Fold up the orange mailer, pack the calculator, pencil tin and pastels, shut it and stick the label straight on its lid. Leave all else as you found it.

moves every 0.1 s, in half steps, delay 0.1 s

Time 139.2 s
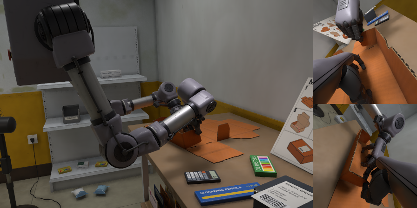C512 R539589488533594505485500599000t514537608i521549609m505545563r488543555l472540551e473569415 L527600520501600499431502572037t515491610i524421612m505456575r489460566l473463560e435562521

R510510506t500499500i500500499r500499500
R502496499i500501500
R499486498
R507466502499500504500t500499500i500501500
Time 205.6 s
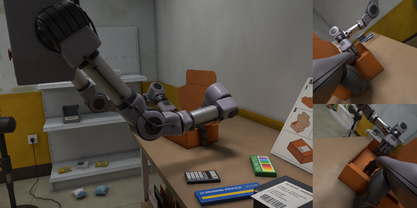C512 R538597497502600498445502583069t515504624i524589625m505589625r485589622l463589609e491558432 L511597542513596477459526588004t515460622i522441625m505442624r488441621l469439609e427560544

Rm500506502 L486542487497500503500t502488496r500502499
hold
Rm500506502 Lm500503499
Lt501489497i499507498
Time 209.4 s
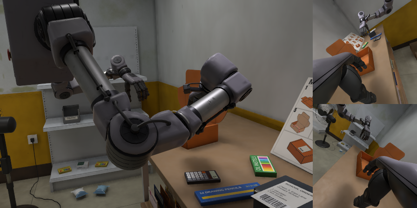C512 R531563448497598517483483597073t515503624i524591626m505591625r485591622l463590609e487547367 L472563562513598488430518569073t515497625i524410626m505409626r485409622l463411609e379547572

R497520451489506499500
R496532426485510498500
R495540416481512499500
R495556424483510499500
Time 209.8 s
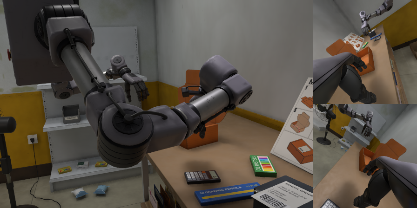C512 R531568436499600508489492599073t515503624i524591626m505591625r485591622l463590609e483535351 L472563562513598488430518569073t515497625i524410626m505409626r485409622l463411609e379547572

R496568441487508497500
R497570468
R499560490496502501500
R500546500498500501500
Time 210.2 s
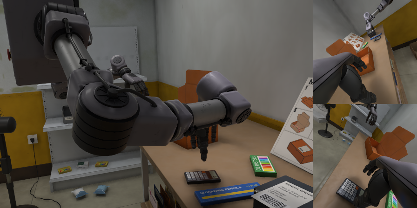C512 R530581426500600500494499600073t515503624i524591626m505591625r485591622l463590609e478534348 L472563561513598488430518569073t515497625i524410626m505409626r485409622l463411609e379547572

R501532502
R499516498
hold
hold
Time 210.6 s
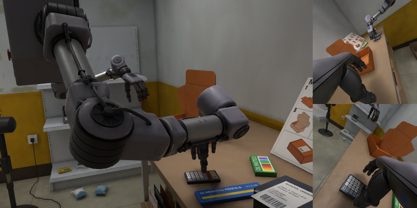C512 R530587426499600500494500600073t515503624i524591626m505591625r485591622l463590609e477537349 L472563562513598488430518569073t515497625i524410626m505409626r485409622l463411609e379547572

hold
R498512501
R498524499
R495536497
R495542497502502499500
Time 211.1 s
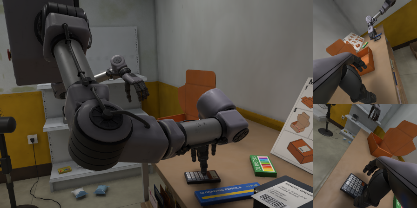C512 R530590425500600500494500600073t515503624i524591626m505591625r485591622l463590609e475540351 L472563562513598488430518569073t515497625i524410626m505409626r485409622l463411609e379547572

R497538497
R498526499
R500512500
hold
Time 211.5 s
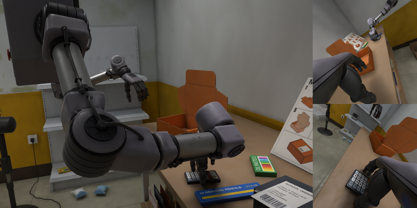C512 R529597425500600500494500600073t515503624i524591626m505591625r485591622l463590609e473543352 L472563562513598488430518569073t515497625i524410626m505409626r485409622l463411609e379547572

hold
Rt500503500i500497500m500497500r500497500l501494501
Rt500505500i500496500m500495500r500496500l501493501
Ri500496500r500496500l501494500
Rt500504500i500496500m500495500r500495500l501496500
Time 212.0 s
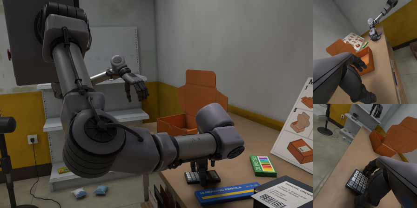C512 R529597425500600501494499600065t515507624i524587626m505587625r486587622l464583610e473543352 L472563562513598488430518569073t515497625i524410626m505409626r485409622l463411609e379547572

Rt500504500i500496500m500495500r500495500l501496500
Rt500504500i500496500m500495500r500495500l501495500
Rt500504500i500495500m500495500r500495500
Rt500504500i500495500m500495500r500495500l501496500
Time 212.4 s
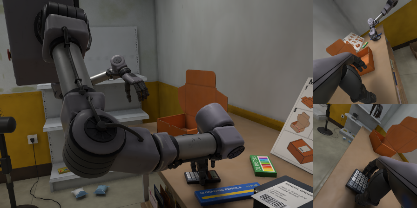C512 R529597425500600500494500600057t515510624i524581626m505581625r486581622l466577609e473543352 L472563562513598488430518569073t515497625i524410626m505409626r485409622l463411609e379547572

Rt500499500i500495500m500499500r500495500l501496500
Rt500508500i500497500m500499500r500499500l500499500
Rt501518498i500494499m500497499r500499500l500501500
Rt501525497i499491499m500495499r500498499
Rl500501500
Rt501524497i499487499m500492499l500499500
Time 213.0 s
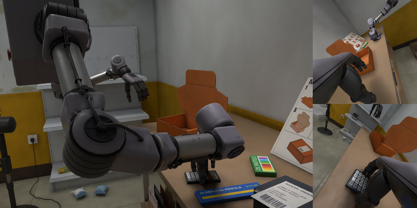C512 R529597425500600500494500600054t515512625i524580626m505580625r486580622l466575609e473543352 L472563562513598488430518569073t515497625i524410626m505409626r485409622l463411609e379547572

hold
Ri499487498
hold
R500476500
R500432500
R502400501
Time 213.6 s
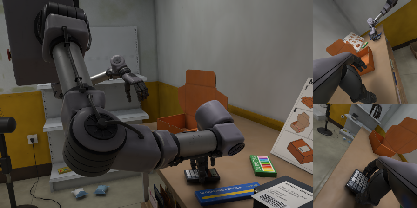C512 R529591425500600500495500600054t515511625i523580625m505580625r486580621l466575609e475538349 L472563562513598488430518569073t515497625i524410626m505409626r485409622l463411609e379547572

R502392506
R498408532500496500500
R499432569500490500500
R498460598500488500500
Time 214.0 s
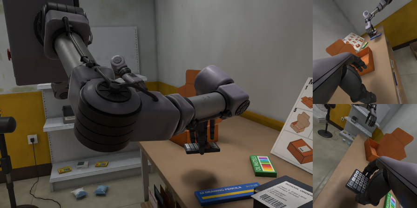C512 R529572432500600500491500600053t515511625i523580625m505580625r486580621l466575609e482534350 L472563561513598488430518569073t515497625i524410626m505409626r485409622l463411609e379547572

R497476609500486500500
R500482610500486500500
R500486610500484500500
R498490613500484500500
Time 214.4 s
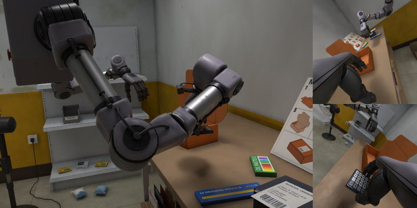C512 R529568455500600500481500598053t515511625i523580625m505580625r486580621l466575609e488556382 L472563562513598488430518569073t515497625i524410626m505409626r485409622l463411609e379547572

R497492615500486500500
R498494613500486500500
R498498611500486500500t503524496i499488499m500493499
R497504609500486500500
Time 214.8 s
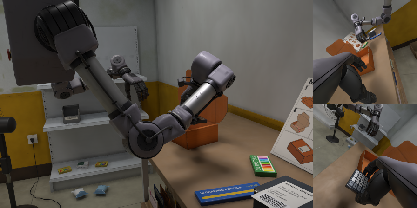C512 R528567479500600500470500596054t515511625i523580625m505580625r486580621l466575609e489562414 L472563562513598488430518569073t515497625i524410626m505409626r485409622l463411609e379547572

R498506611502484499500
R500508610502484499500
R500510610501486498500
R499512600501488498500
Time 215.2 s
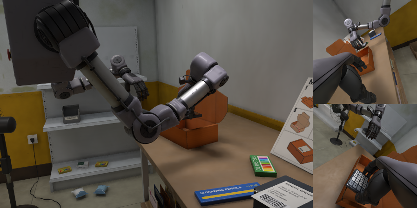C512 R528569502500600500460500592053t516512625i524580626m505580625r486580621l466575609e488558438 L472563562513598488430518569073t515497625i524410626m505409626r485409622l463411609e379547572

R499512577502490499500
R501510554500494500500
R501508539500496500500
R498504523
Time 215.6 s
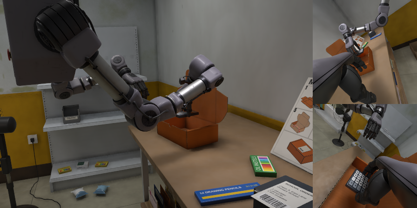C512 R527571515499600499455500589054t516512625i524580626m505580625r486580621l466575609e488554447 L472563562513598488430518569073t515497625i524410626m505409626r485409622l463411609e379547572

R499502511502498499500
R500500500t501523496i499487498r500497500
hold
hold
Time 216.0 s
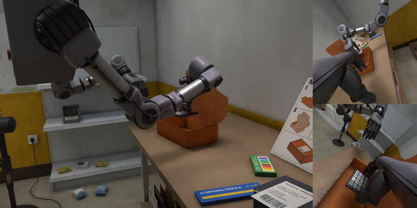C512 R527571517500600500454500589053t515512624i523580626m505580625r486580622l466575609e488553449 L472563562513598488430518569073t515497625i524410626m505409626r485409622l463411609e379547572

hold
R502528501
R502556501
R500570500500502500500
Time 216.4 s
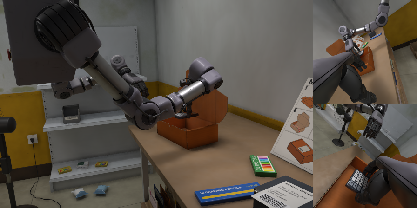C512 R528577517499600500454500589053t515512624i523580626m505580625r486580622l466575609e487554448 L472563562513598488430518569073t515497625i524410626m505409626r485409622l463411609e379547572

R500568500
R502566501
R502564501
R500550500
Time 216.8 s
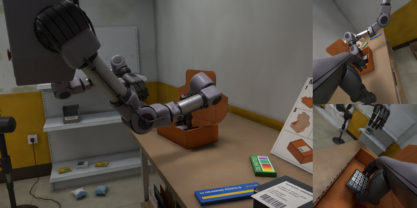C512 R528591517499600500454500589053t515512624i523580626m505580625r486580622l466575609e485556446 L472563562513598488430518569073t515497625i524410626m505409626r485409622l463411609e379547572

R499534498
R500520500
R500512500
R501506502
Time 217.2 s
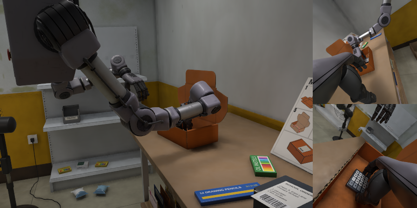C512 R528596517500600500454500589053t515512624i523580626m505580625r486580622l466575609e484557445 L472563562513598488430518569073t515497625i524410626m505409626r485409622l463411609e379547572

hold
R500500500
hold
Rt500518498i500491499m500494499r500498500
Rt500506500i500497500m500498500r500499500
Rt500499500i500501500m500501500r500501500
Rl500501500
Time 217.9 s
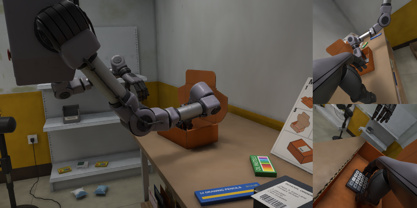C512 R528597517500600500454500589057t515509625i524581626m505581625r486581622l466575609e484557445 L472563562513598488430518569073t515497625i524410626m505409626r485409622l463411609e379547572

Ri500501500m500501500r500501500l500502500
Rt501500500i500501500m500501500r500501500
Rt500498500i500503500m500504500r500503500l499503500
Rt500494500i501506500m500508500r499507500l499507500
Rt500494500i501507500m500510500r499508500l498510500
Rt500496500m500509500
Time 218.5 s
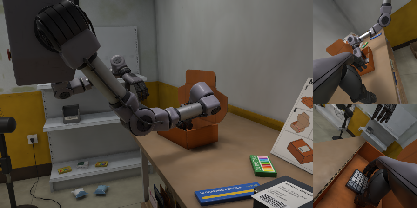C512 R528597517500600500454500589069t515504625i524588626m505589625r486588622l464584610e484557445 L472563562513598488430518569073t515497625i524410626m505409626r485409622l463411609e379547572

Rt500499500r500502500
Rm500501500l500502500
R500492500m500497500l499502499
R500454500
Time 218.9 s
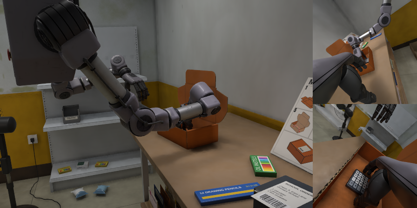C512 R528596517500600500454500589073t515503625i524590626m505593625r485590622l463589609e484557445 L472563562513598488430518569073t515497625i524410626m505409626r485409622l463411609e379547572

R502414499
R502394493m500499500
R504400478
R508436442499504502500
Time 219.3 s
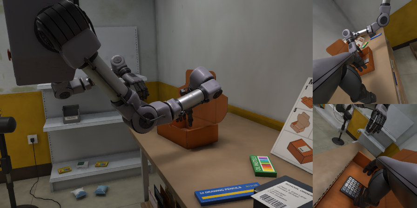C512 R528577515500600501454499589072t515503625i524590626m505590625r485590622l464586610e487555446 L472563562513598488430518569073t515497625i524410626m505409626r485409622l463411609e379547572

R514472409497506503500
R515496392497508505500
R517500391499508504500
R517502391497508505500
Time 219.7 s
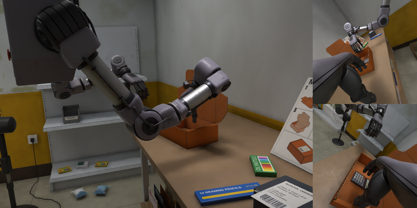C512 R531573494498600500459499591072t515503625i524590626m505590625r485590622l464586610e490559430 L472563562513598488430518569073t515497625i524410626m505409626r485409622l463411609e379547572

R517500391497508505500
R517500389497508505500
R516500387499508502500
R517500391499508502500
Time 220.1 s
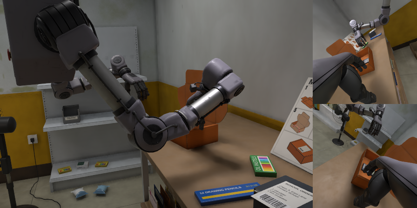C512 R535572471496600499465499594072t515503625i524590626m505590625r485590622l464586610e493559408 L472563562513598488430518569073t515497625i524410626m505409626r485409622l463411609e379547572

R517500391497508503500
R517502389497508505500
R517502389499508504500
R515500392499506504500
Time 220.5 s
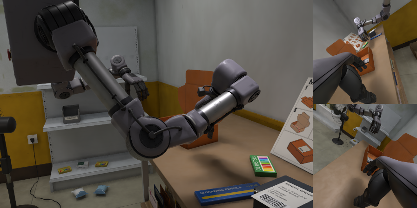C512 R538572448493600499470499596072t515503625i524590626m505590625r485590622l464586610e493553384 L472563562513598488430518569073t515497625i524410626m505409626r485409622l463411609e379547572

R516500394497506503500
R517500391497508503500
R517500391499508502500
R517500389499508502500
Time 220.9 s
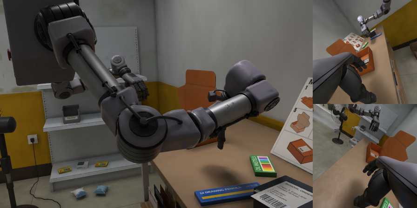C512 R542572425491600498476499597072t515503625i524590626m505590625r485590622l464586610e491541363 L472563562513598488430518569073t515497625i524410626m505409626r485409622l463411609e379547572

R516504394499508502500
R514520403499506502500
R512540418499506502500
R507554450499504502500
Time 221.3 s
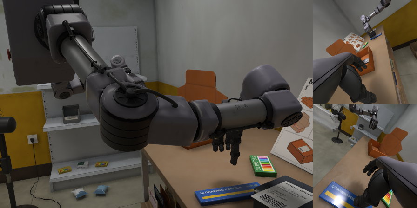C512 R545576405489599499481499598072t515503625i524590626m505590625r485590622l464586610e487530351 L472563561513598488430518569073t515497625i524410626m505409626r485409622l463411609e379547572

R503558481
R500548500
R499534502
R500516500
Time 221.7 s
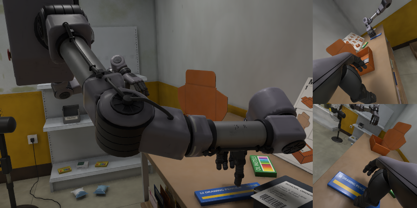C512 R545586402488599498481499598072t515503625i524590626m505590625r485590622l464586610e486535353 L472563562513598488430518569073t515497625i524410626m505409626r485409622l463411609e379547572

hold
hold
hold
R498512499
R499526496
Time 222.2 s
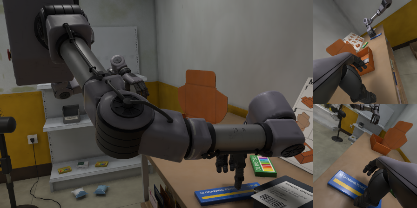C512 R545587402488599498481500598072t515503625i524590626m505590625r485590622l464586610e486535353 L472563562513598488430518569073t515497625i524410626m505409626r485409622l463411609e379547572

R497540497
R497542497500498500500
R499536496
R499524498
